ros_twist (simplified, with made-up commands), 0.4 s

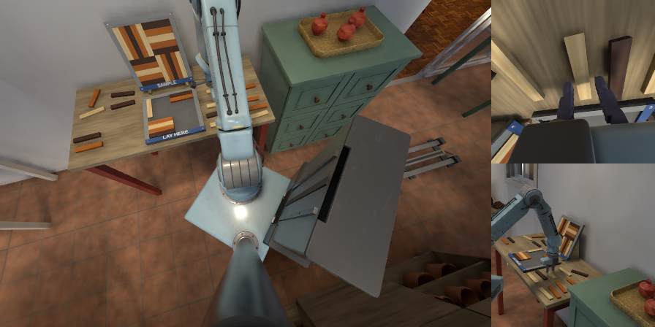R 388 -333 38, 0 0 -100, -71 70 0, 30. Camera -33 135 685, 17 -32 -93, -88 -48 0

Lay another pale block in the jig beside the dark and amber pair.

twist: {linear: {x: 0.000, y: 0.003, z: -0.037}, angular: {x: 0.00, y: 0.00, z: 0.00}}
gripper: {position: 0.030}
